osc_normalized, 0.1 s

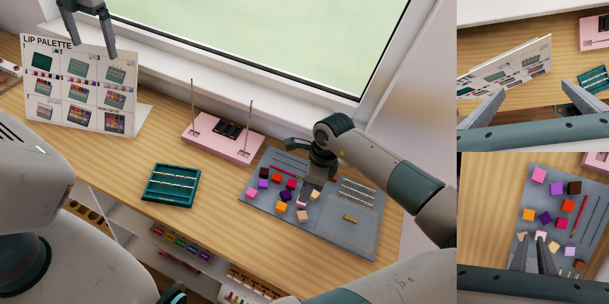R 582 -261 92, 0 0 -100, 99 11 0, 18. L 604 457 318, 0 0 -100, 0 -100 0, 128. Base. Camera 42 -243 813, 60 26 -76, 45 -89 6

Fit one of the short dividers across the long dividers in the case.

[0.057, -0.137, -0.004, 0.001, 0.001, -0.018, 0.72, 0.000, 0.000, 0.000, 0.000, 0.000, 0.000, -1.00, 0.000, 0.000, 0.000]
